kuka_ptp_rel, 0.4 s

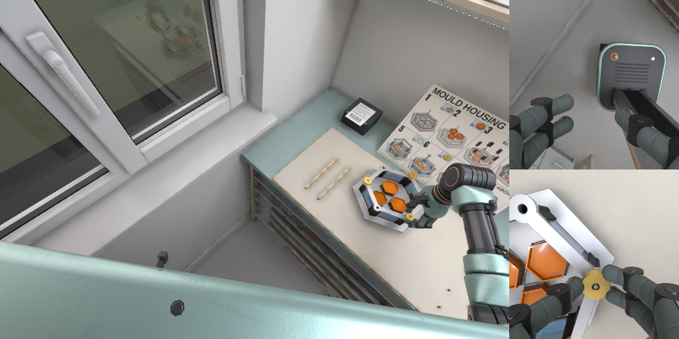R joints 9 29 81 29 -91 169, 458 -435 101, 0 0 -100, -99 -11 0, 17, tips 0 -18 145, 12 16 146, -12 18 146. L joints -55 1 136 1 -81 91, 131 240 107, 0 0 -100, 0 -100 0, 38, tips 0 28 146, 12 -27 147, -12 -27 147. Torso joints 930. Base. Camera 119 9 826, 51 8 -86, 15 -99 0

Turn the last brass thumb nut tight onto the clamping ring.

R: PTP_REL {A1 -0.06, A2 0.20, A3 0.76, A4 0.27, A5 -0.73, A6 -7.70}
R: GRIP(23.7)
R: SET_thumb({thumb_x 0.0, thumb_y -11.2, thumb_z 2.4})
R: SET_index({index_x 0.0, index_y 8.8, index_z 1.3})
R: SET_middle({middle_x 0.0, middle_y 10.7, middle_z 2.2})
